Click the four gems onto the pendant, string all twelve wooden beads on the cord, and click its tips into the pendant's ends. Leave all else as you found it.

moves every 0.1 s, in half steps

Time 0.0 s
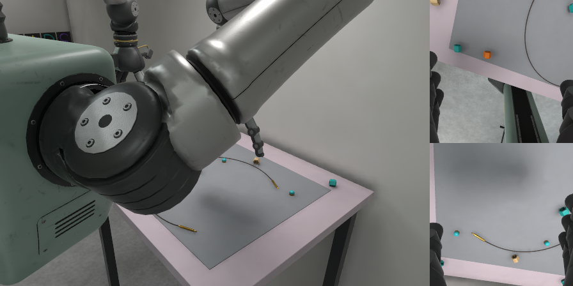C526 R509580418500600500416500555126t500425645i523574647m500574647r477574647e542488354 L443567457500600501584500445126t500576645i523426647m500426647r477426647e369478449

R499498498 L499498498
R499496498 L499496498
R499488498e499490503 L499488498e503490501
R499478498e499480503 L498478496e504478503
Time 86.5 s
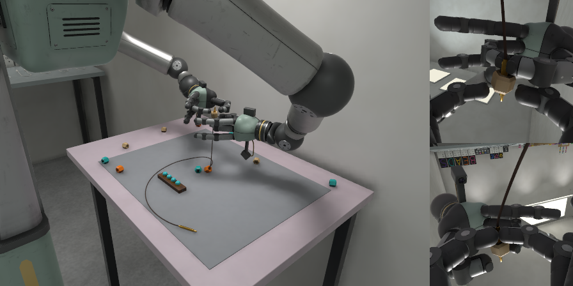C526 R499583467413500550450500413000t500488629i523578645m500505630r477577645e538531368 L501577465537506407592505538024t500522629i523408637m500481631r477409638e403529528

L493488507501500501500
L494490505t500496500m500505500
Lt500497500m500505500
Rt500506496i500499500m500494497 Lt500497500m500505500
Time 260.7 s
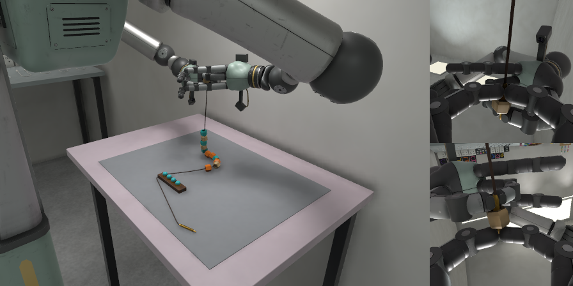C526 R493550474414507550450497414000t500488629i523598633m500505631r477598633e543523360 L494560473537500407593500537000t500512629i523422645m500495631r477420644e395513537

Rt500504498i500494505m500494497r500494505 Li500499500
Rt500502499i500493505m500496498r500493505 Lt500502500m500498500
Ri500496503r500496503 Lt500502500m500498500
Ri500499500r500499500 Lt500506500i500499499m500494500r500499499
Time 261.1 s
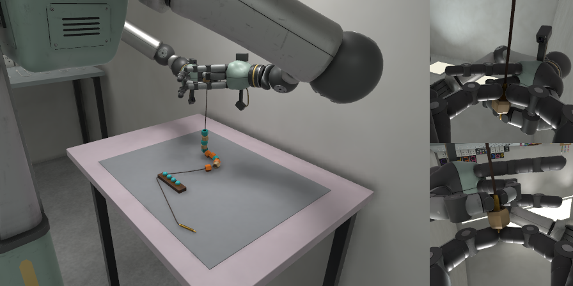C526 R493550474414507550450497414000t500488629i523591638m500505631r477591639e543523360 L495560473537500407593500537003t500514629i523420645m500493631r477420644e395513537

Ri500500499r500499500 Lt500508500i500488493m500490500r500489493
Lt500510500i500484490m500487500r500486492
Ri500497502r500497502 Lt500506500i500485490r500484490
Lt500503500i500488491r500488491
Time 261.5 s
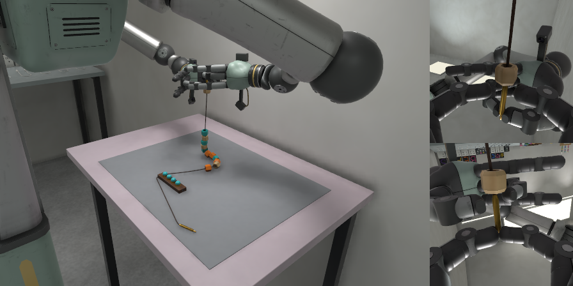C526 R493550474414507550450498414000t500488629i523590638m500505631r477589639e543523360 L494560473537500407593500537023t500522629i523407636m500481631r477406636e395513537

Lt500500499i500492494m500498500
Lt500499500i500494496
Lr500496496
Rt500502499m500497498 Lt500500501i500499499
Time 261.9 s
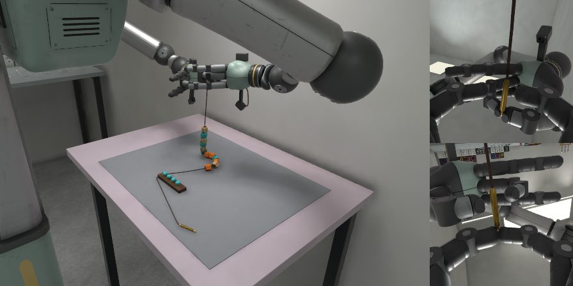C526 R493550474414507550450498414000t500489629i523588640m500504630r477588640e543523360 L494560473537500407593500537025t500522629i523398630m500479631r477401633e395513537

hold
R499498499503500503500 L499496499t500497500m500503500
R500496497505500512500 L501490499t500495500m500505500
R502496496506500516500 L501488499m500505500
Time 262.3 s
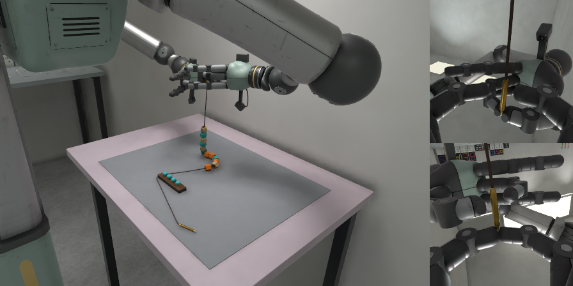C526 R493549474413503550450497414000t500489629i523588640m500504630r477588640e543524360 L495559473537500407593500537021t500520629i523399631m500482631r477402633e395513537

R502498496504500510500 L500492497t500496500m500505500
L499496499t500497500m500505500
Lt500497500m500505500
Lt500496500m500505500
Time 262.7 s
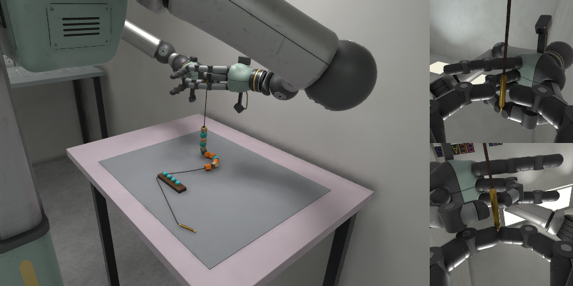C526 R493549473413498550450496413000t500489629i523588640m500504630r477588640e542526360 L495558473537500407593500537011t500517629i523399631m500488631r477402633e395512537

Lt500496500m500505500
Lt500496500m500505500
Lt500496499m500505500
Lt500495499m500504500
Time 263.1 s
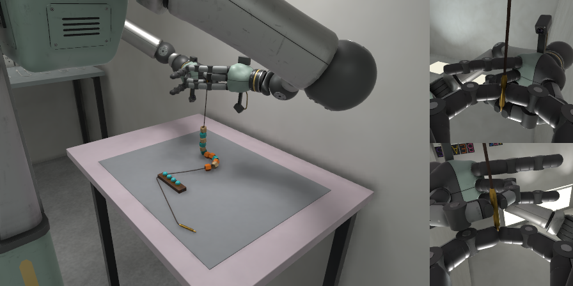C526 R493549473413498550450496413000t500489629i523588640m500504630r477588640e542526360 L495558473537500407593500537002t500513630i523399631m500493631r477402633e395512537

Lt500500499m500501499
Lt500498498i500499499m500504497r500497497
Lt500496497i500502501m500507495r500499500
Li500505504m500507496r500502502
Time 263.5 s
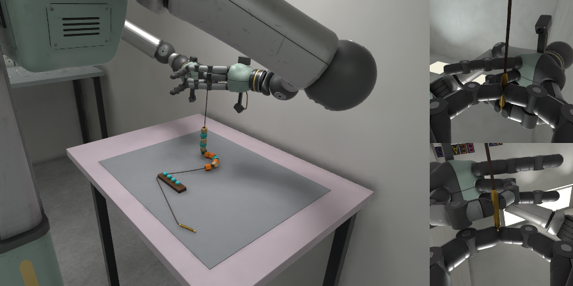C526 R493549473413498550450496413000t500489629i523588640m500504630r477588640e542526360 L495558473537500407593500537000t500512629i523401632m500494631r477402633e395512537

Lt500495497i500506505m500508495r500505503
Li500505503r500506505
Ri500504497m500499499r500505497 Lt500494497i500502501m500510495r500506504
R499496499t500501500i500509494m500502500r500509493 L499496499t500494496i500499499m500510494
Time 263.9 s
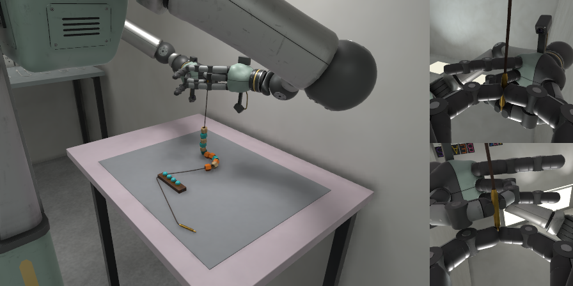C526 R493549473413498550450496413000t500489629i523589640m500504630r477589640e542526360 L495558473537500407593500537000t500512629i523409638m500494631r477408638e395512537

R499494499t500498500i500511492m500505500r500511492 L499494499t500493496i500501500m500511493r500500499
R497494500t500496500m500505500 Lt500492495i500501500m500512492r500499499
Rt500495500i500505496m500505500r500505496 Li500500499m500513492
Rt500493500i500503497m500507500r500503498 Lt500491495i500498499m500514491r500499499
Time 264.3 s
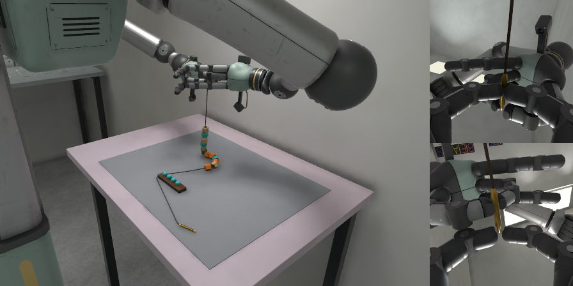C526 R493549474413498550450496413005t500487629i523599632m500509630r477599632e542526360 L495557473537500407593500537000t500511629i523410638m500494631r477409638e395512537

Rt500491500i500503498m500509500r500502498
Rt500489501m500511500r500502498 Lt500490494m500515490
R500498497t500493501i500502499
R508498490t500497500 Lt500490493i500501501m500517488r500500501
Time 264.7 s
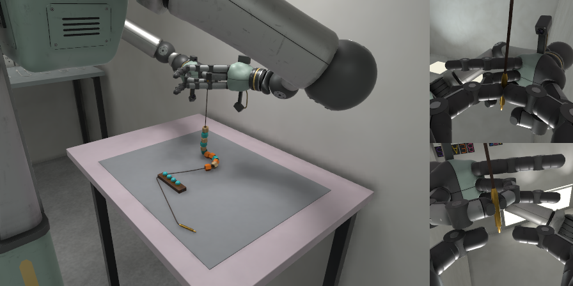C526 R493549474413498550450496413025t500477629i523603629m500520630r477602630e542526360 L495557473537500407593500537000t500511629i523408637m500494631r477408637e395512537

R519500485
R532502476i500501499 Lt500489492m500518487r500501501
R540506467 L497494497
R535524449496500496500 L497470497t500488492m500519486r500500499
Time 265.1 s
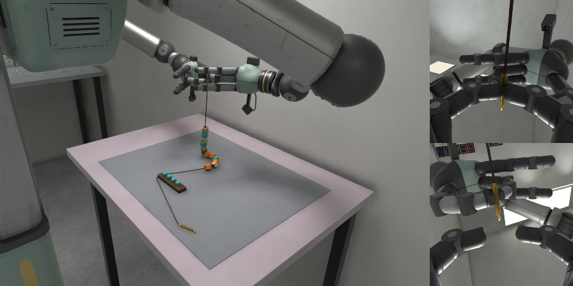C526 R500549469413498550450496414028t500476629i523601631m500522630r477602629e543523356 L495557473537500407593500537000t500511629i523408638m500494631r477409638e395512537

R522542435492500491500 L489450497501500501500t500487491m500520485r500501500
R500554428485502484500t500501500 L454472490514500509500
R475560431477502475500 L422514484527502521500m500521484r500502501
R464562433472502466500e504464453 L407548484542502535500t500486490m500522483
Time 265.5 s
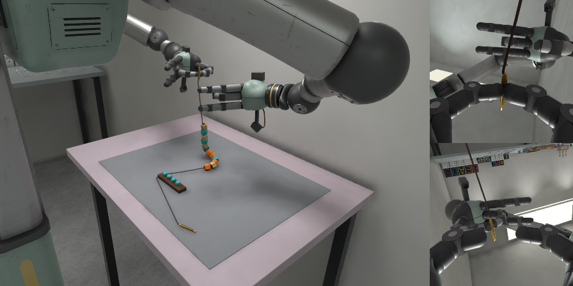C526 R501561455415514551448493415028t500477629i523601630m500522630r477602629e543518346 L486553471537512408593504537000t500511629i523408638m500494631r477410638e386503540

R465562434469502463500e502460455 L409570482554502545500
R467564436467504460500 L413578481565500552500t500485489i500501500m500523481r500501501
R468564435465506459500 L416580481572498556500
R467562436465508459500 L418578480574496555500t500484489i500502501m500524480r500502501
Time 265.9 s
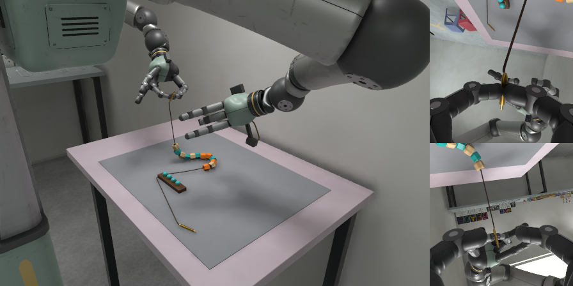C526 R494576441426549546442489419027t500477629i523601630m500522630r477602629e543511336 L467571468523563426588519544000t500511629i523410638m500494631r477411639e383491541

R465564434465510459500 L418580480575494554500t500484488i500503502m500525479r500502501e596474502
R464564436468510459500 L422584482571492549500e641486492
R463564441471510462500 L433588482564490542500t500483487i500503502m500526477r500501501
R461568463474508465500 L456600481555492531500
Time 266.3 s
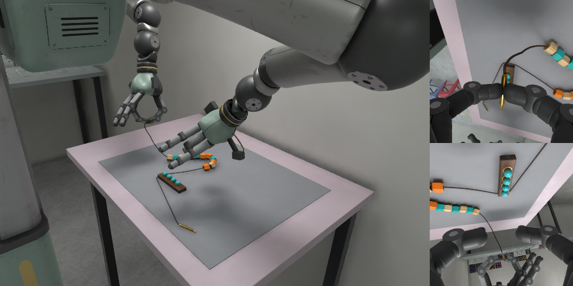C526 R487591427449578536433489427027t500477629i523601630m500522630r477602629e542511333 L449590465497595469577522560000t500511629i523412640m500494631r477413640e409490539

R456574483476508468500 L477610478543494524500
R451572509483506475500 L502608472525496515500t500482486i500502501m500527475r500501501
R454562530491504484500 L522592464
R461550535 L530568462501500499500t500481485m500528474r500502501e549548456
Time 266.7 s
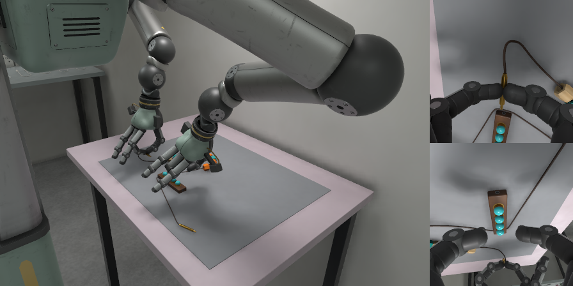C526 R478607428465590527428493431027t500477629i523601630m500522630r477602629e541524347 L450613459486598488572518567000t500511629i523415641m500494631r477414641e433506527

R470538530 L532540463e540528464
R484520515 L520518474i500501501m500529472r500502501
R493506504
Lt500480484i500502501m500530471
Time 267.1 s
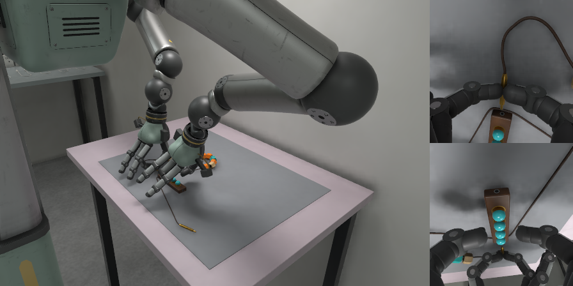C526 R474613432466590527427493432027t500477629i523601630m500522630r477602629e539529353 L454619454487599488573517567000t500511629i523415642m500494631r477416642e439510521

R497498500499500499500 L497498500
Lt500479483m500531469r500502501
hold
Lt500479482i500501500m500532468
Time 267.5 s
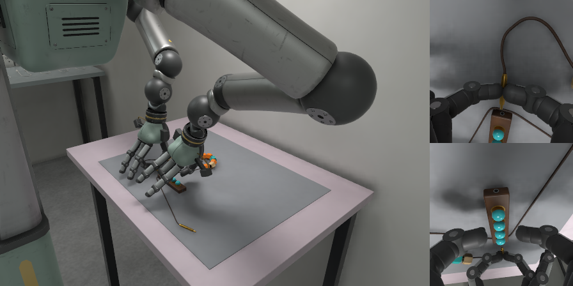C526 R474612432467591526427493432027t500477629i523601630m500522630r477602629e539529353 L454619454487599488573517567000t500511629i523417643m500494631r477418643e439510521

Lt500478482i500502501m500533467
R496504504500502500500t500503500i500501499m500497500 L499500499
R486516515500504500500t500504500m500495500 L501500499501502501500t500478481m500533465r500502501
R482522519500504500500t500504500 L504502496501504501500t500477480i500501501m500534464
R487522512t500503500m500495500 L506504495503504503500
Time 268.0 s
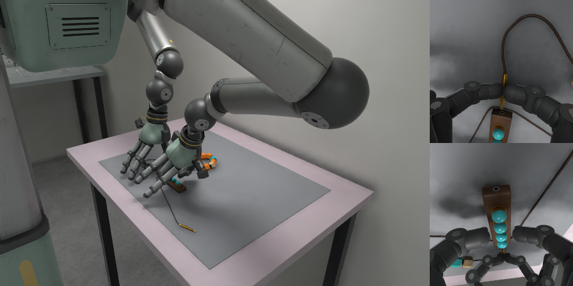C526 R472615435467590527426493433020t500480629i523601631m500518630r477602629e538531356 L455619453487598489573517566000t500511630i523419644m500494632r477419644e440510520

R494516503501502499500t500503500i500502498m500495500 L506504495503504503500t500477479i500502501m500534462r500502501
R497508500t500503500 L503502495503504500500
R497502497500500500500t500503500 L502502496503502500500t500476478i500501500m500535460r500502501
R497504497t500500501m500499500
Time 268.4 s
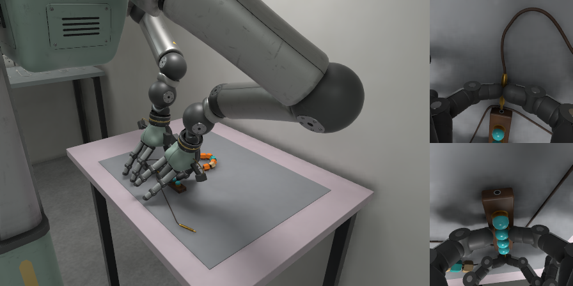C526 R472617435467590528425494434013t500483628i523600631m500514630r477602629e537533356 L456620453485598491575517564000t500511630i523421645m500494632r477420644e443511517

Rt500502499i500501499m500493497r500499501 Li500501500
R499504499t500507496i500499501m500485491r500495504
Rt500512493i500496504m500478485r500494505
Rt500508496i500493506m500484490r500494505
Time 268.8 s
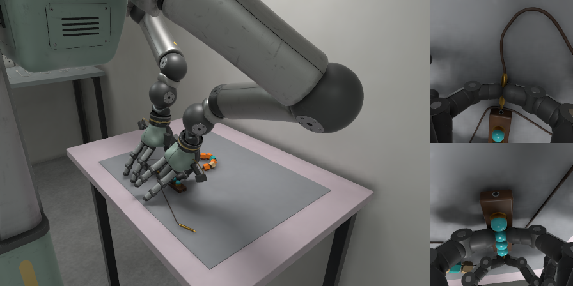C526 R471618435467590528426493434009t500485627i523598633m500511629r477598632e537533356 L456620453485598491575517564000t500511630i523422645m500494632r477421645e443511517

Rt500508497i500493505m500485492r500494505
R499506499t500506498i500493505m500487494r500493505 L499500499
R499512499t500505498i500494504m500489494r500493504 L502500496
R499518499t500503499i500494504m500490495r500493504 L505500493
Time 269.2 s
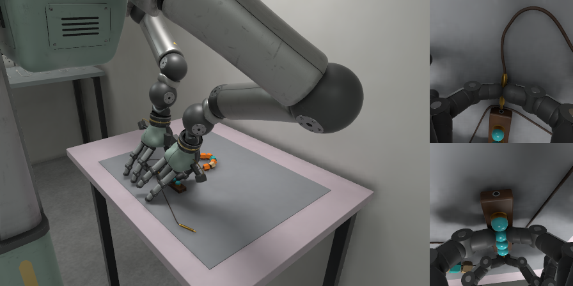C526 R471618435467590528426494433009t500486626i523590639m500512629r477590638e537533356 L456620452485598491575517564000t500511630i523422645m500494632r477421645e444511517

R500522497t500502500m500491496r500493504 L505500493
R500522497t500503500m500490496r500493504 L503500495
R500522497t500506499i500497502m500485493r500493504 L505498493
Rt500510498m500480490r500494503 L508498490
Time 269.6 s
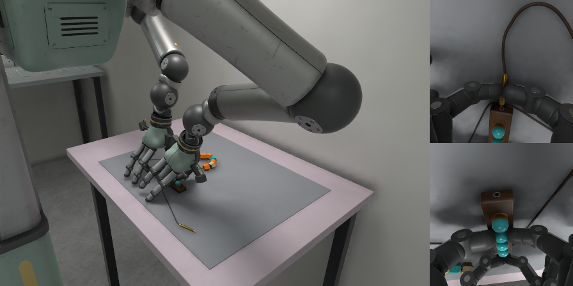C526 R471618435467590528426494433009t500486624i523590639m500512628r477582643e537533356 L457620451485598492575517564000t500511630i523422645m500494632r477421645e445511516

Rt500511497m500478488 L509496489
Ri500497502 L512496486
L512496484
L514496482
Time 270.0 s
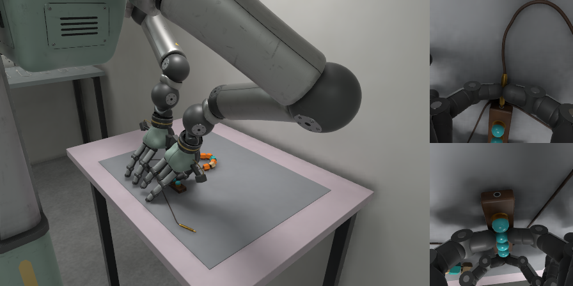C526 R471618436467590528426494433009t500486624i523590639m500513628r477579645e537533356 L458620451484598492575517564000t500510629i523422645m500494632r477421645e446512515

L514496482
Ri500498501r500499501 L514496482
L511496485
hold
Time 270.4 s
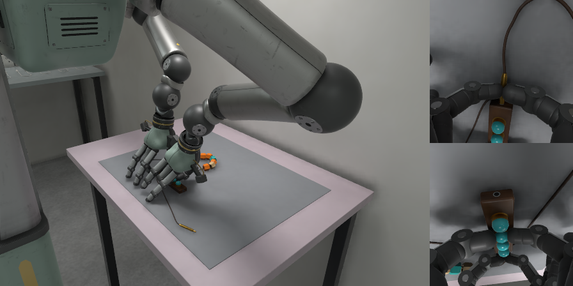C526 R472618435467590528426493434009t500486624i523590639m500513628r477578645e537533356 L459620450484598492574517565000t500510629i523422645m500494632r477421645e446512514

Ri500495503m500478488r500499500
hold
hold
R499516499 L508496488
R499514499 L509496486
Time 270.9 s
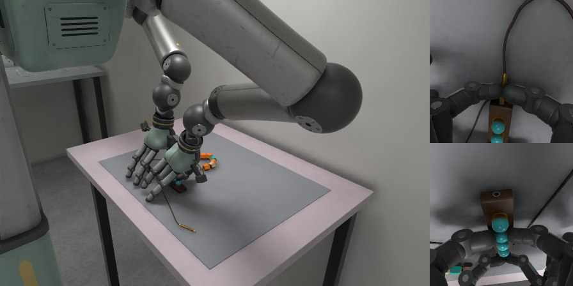C526 R472618435467590528425493434009t500486625i523589639m500513628r477577645e537533356 L459620449484598492574517565000t500510629i523422645m500494632r477421645e446512514

R499516499 L511494485
R499520499 L512494484
Rt500509497i500495503m500479489
hold
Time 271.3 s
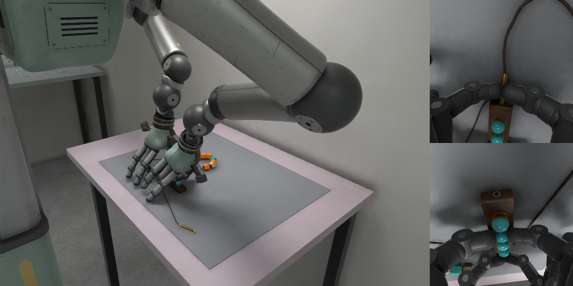C526 R472618435467590528426493434009t500486625i523589640m500513628r477577645e537533355 L459620449484598492574517565000t500510629i523422645m500494632r477421645e447512514

hold
L506496492
R497518500 L500496497
R499514499 L499496499
R499508499 L499498501
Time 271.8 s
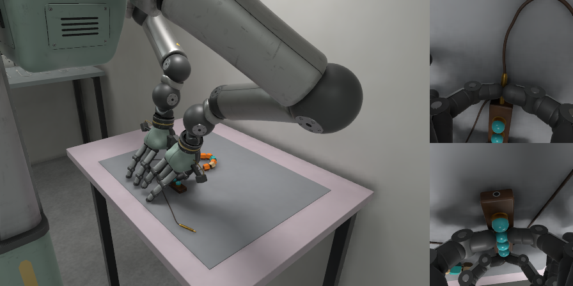C526 R472618435467590528426493434009t500486625i523589640m500513629r477577645e537533356 L459620449485598492574517565000t500510629i523422645m500494632r477421645e446512514

R499504499 L499498499
R499500499t500509497m500481490 L500496497
Rt500507498i500496502m500484491
Rt500506498i500496502m500487493
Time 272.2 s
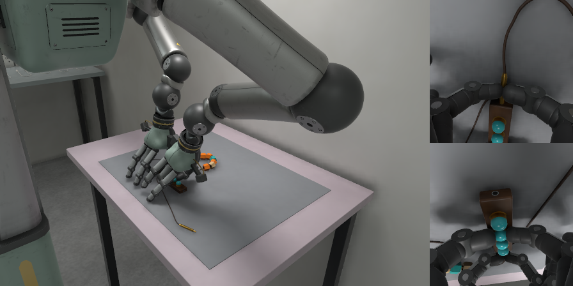C526 R472618435467590527425493434009t500485626i523586641m500512630r477577645e537533356 L459620449485598492575517564000t500510629i523422645m500494632r477421645e446512514

Rt500504499i500496502m500491495
Rt500502500i500495502m500493497
Rt500501500i500497502m500496498
R499506501i500499500m500498499
R499508501t500500499i500501500m500500501
Rt500499500m500500501 L499498499
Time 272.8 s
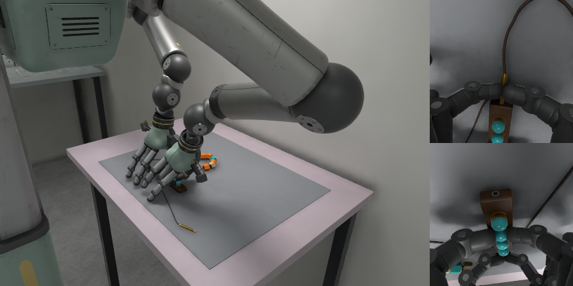C526 R472618435467590527425493434009t500486626i523586641m500512629r477577645e537533356 L459620449485598492575517564000t500510629i523422645m500494632r477421645e446512514

Rt500498501m500501501
R497506500t500498501 L499498499
Rt500495501i500499500m500503501
R497500500t500494501i500500499m500504501e503496506
R497490500i500499500m500505501
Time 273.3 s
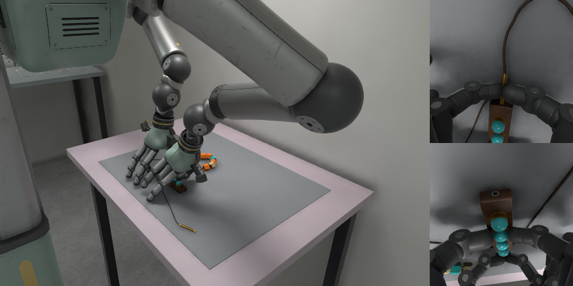C526 R472618435467590527426493434014t500483626i523587641m500514629r477577645e537532356 L459620449485598491575517564000t500510629i523422645m500494632r477421645e446512514

R499474499t500495501i500498501m500504501
R502460490497506500500t500499501i500505498r500508496
R507462469486536505500t500501502i500510494r500516491
R511472450473566508500i500511492r500517490 L497500503
